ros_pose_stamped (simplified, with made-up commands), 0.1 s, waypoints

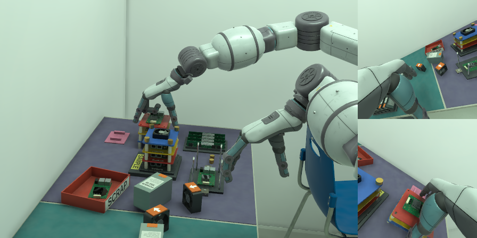R 825 -620 86, 0 0 -100, 96 -27 0, 85, tips 22 -14 152, 21 130 153, 9 54 93. L 641 -50 179, 0 0 -100, -100 0 0, 119, tips 22 14 152, 30 -130 154, 6 -130 154. Camera 1000 915 695, -15 -92 -36, -99 15 5
right_pose: {position: {x: 0.8254, y: -0.6203, z: 0.0855}, orientation: {x: 0.797, y: 0.604, z: 0.001, w: 0.000}}
right_gripper: {position: 0.0852}
right_thumb: {thumb_x: 0.0215, thumb_y: -0.0137, thumb_z: 0.1517}
right_index: {index_x: 0.0213, index_y: 0.1297, index_z: 0.1526}
right_middle: {middle_x: 0.0089, middle_y: 0.0541, middle_z: 0.0931}
left_pose: {position: {x: 0.6406, y: -0.0496, z: 0.1792}, orientation: {x: -0.707, y: 0.707, z: 0.000, w: 0.000}}
left_gripper: {position: 0.1190}
left_thumb: {thumb_x: 0.0215, thumb_y: 0.0136, thumb_z: 0.1519}
left_index: {index_x: 0.0299, index_y: -0.1297, index_z: 0.1536}
left_middle: {middle_x: 0.0058, middle_y: -0.1302, middle_z: 0.1545}

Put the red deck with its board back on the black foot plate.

right_gripper: {position: 0.0844}
right_thumb: {thumb_x: 0.0215, thumb_y: -0.0139, thumb_z: 0.1522}
right_index: {index_x: 0.0214, index_y: 0.1296, index_z: 0.1526}
right_middle: {middle_x: 0.0089, middle_y: 0.0542, middle_z: 0.0932}
left_pose: {position: {x: 0.6405, y: -0.0491, z: 0.1792}, orientation: {x: -0.707, y: 0.707, z: 0.000, w: 0.000}}
